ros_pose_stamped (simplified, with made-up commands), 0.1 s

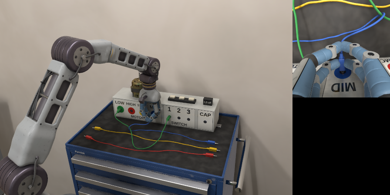R 861 -198 57, -1 0 -100, 2 100 0, 0, tips 19 -3 146, 18 5 147, -18 11 146, -18 -9 146. Camera -199 -690 737, 81 39 -44, 40 -91 -6
pose: {position: {x: 0.8615, y: -0.1984, z: 0.0565}, orientation: {x: -0.012, y: -1.000, z: -0.002, w: 0.007}}
gripper: {position: 0.0000}
thumb: {thumb_x: 0.0186, thumb_y: -0.0033, thumb_z: 0.1462}
index: {index_x: 0.0184, index_y: 0.0050, index_z: 0.1475}
middle: {middle_x: -0.0184, middle_y: 0.0114, middle_z: 0.1456}
ring: {ring_x: -0.0184, ring_y: -0.0094, ring_z: 0.1456}

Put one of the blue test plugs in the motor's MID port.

pose: {position: {x: 0.8728, y: -0.1978, z: 0.0565}, orientation: {x: -0.011, y: -1.000, z: -0.002, w: 0.005}}
thumb: {thumb_x: 0.0188, thumb_y: 0.0329, thumb_z: 0.1175}
index: {index_x: 0.0184, index_y: -0.0455, index_z: 0.1002}
middle: {middle_x: -0.0184, middle_y: -0.0355, middle_z: 0.1067}
ring: {ring_x: -0.0184, ring_y: 0.0382, ring_z: 0.1052}
